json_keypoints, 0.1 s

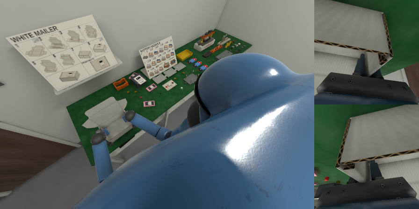R 529 -85 22, 51 1 -86, -1 100 0, 24. L 524 138 30, 54 0 -84, -1 100 -1, 15. Base. Camera 76 -43 852, 40 -32 -86, -63 -77 0
{"right": {"points": [467.1, -86.7, 125.1, 528.8, -107.5, 22.0, 528.2, -63.2, 22.1]}, "left": {"points": [459.8, 137.7, 130.9, 523.9, 155.3, 29.4, 524.3, 120.1, 29.7]}, "base": [0.0, 0.0, 0.000]}

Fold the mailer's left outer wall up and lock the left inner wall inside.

{"right": {"points": [466.3, -87.9, 107.2, 529.8, -109.2, 5.2, 529.3, -64.9, 5.3]}, "left": {"points": [462.3, 139.2, 119.8, 525.5, 154.2, 17.8, 525.9, 124.9, 18.0]}, "base": [0.1, 0.0, 0.000]}
